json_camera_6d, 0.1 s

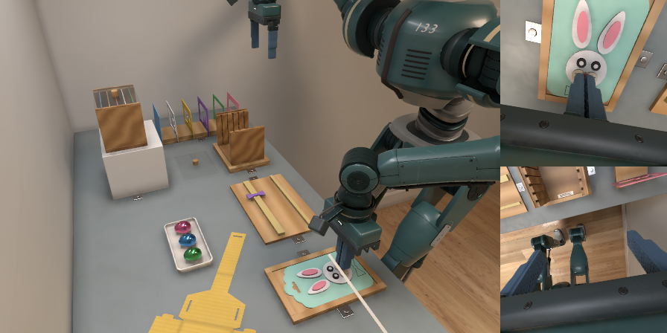R 37 -332 1035, 1 85 53, -36 -49 79, 110. L 180 183 710, 0 85 53, -38 -49 79, 2. Base. Camera 575, -1 -85 -53
{"right": {"position": [0.037, -0.332, 1.035], "rotation": [-0.932, 0.202, -0.302, -0.363, -0.493, 0.790], "gripper": 0.110}, "left": {"position": [0.180, 0.183, 0.710], "rotation": [-0.926, 0.202, -0.319, -0.378, -0.489, 0.786], "gripper": 0.002}, "base": [0.000, 0.000, 0.000]}

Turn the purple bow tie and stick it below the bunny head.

{"right": {"position": [0.037, -0.332, 1.035], "rotation": [-0.932, 0.202, -0.302, -0.363, -0.493, 0.790], "gripper": 0.110}, "left": {"position": [0.177, 0.179, 0.711], "rotation": [-0.917, 0.213, -0.336, -0.398, -0.484, 0.779], "gripper": 0.006}, "base": [0.000, 0.000, 0.000]}
